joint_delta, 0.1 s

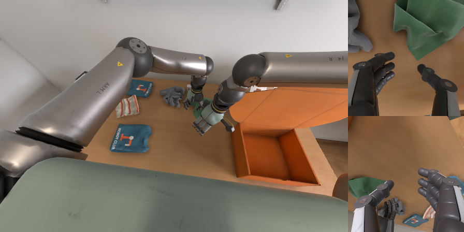R joints 104 37 -103 129 -72 5 47, 401 -102 1012, 0 13 -99, -71 69 10, 50, tips 0 -35 145, 23 33 147, 0 33 147, -23 33 147. L joints 95 -9 -121 59 -63 20 -129, 587 -55 905, -1 -1 -100, -35 -94 1, 46, tips 0 33 145, 23 -31 147, 0 -31 147, -23 -31 147. Torso joints 790. Base. Head 7 57. Camera 125 7 1503, 53 7 -84, 13 -99 0

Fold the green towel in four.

R500500500500500500500501t500500500i500500500m500500500r500500500 L463418453380512541455499t500500500i500500500r500500500 B500500500 E500500
